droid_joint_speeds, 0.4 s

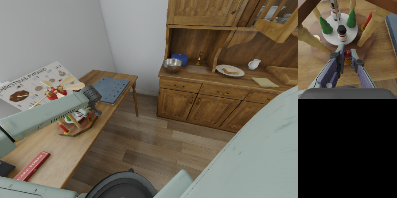R joints -56 107 96 119 116 81 78, 778 55 109, 52 33 -79, 54 -84 1, 13. Torso joints 601. Base. Head -35 43. Camera 224 -47 596, 60 -42 -68, -57 -82 0

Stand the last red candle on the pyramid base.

[0.02, -0.02, 0.02, -0.01, -0.01, 0.00, 0.00, 0.93, 0.000, 0.000, 0.000, 0.000, 0.00, 0.00]
